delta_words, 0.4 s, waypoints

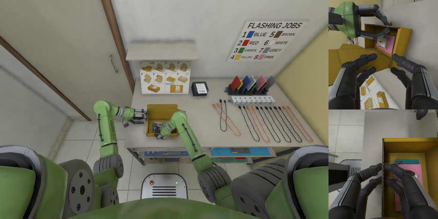R -44 754 301, -50 87 0, -4 -2 100, 0, tips 18 -6 145, 18 6 146, -18 5 145, -18 -7 146. L -134 675 381, 75 65 10, -65 76 -9, 32, tips 18 26 146, 18 -22 145, -18 -25 146, -18 27 147. Base. Head 0 56. Camera 801, 0 83 56, 100 0 0

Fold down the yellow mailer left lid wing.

R left 1 tipaway 0 open 1t500529480i500458467m500459467r500543465 L right 45 down 1 away 19 ccw 6 open 5t500500500i500495501m500498501r500500500 B500500500
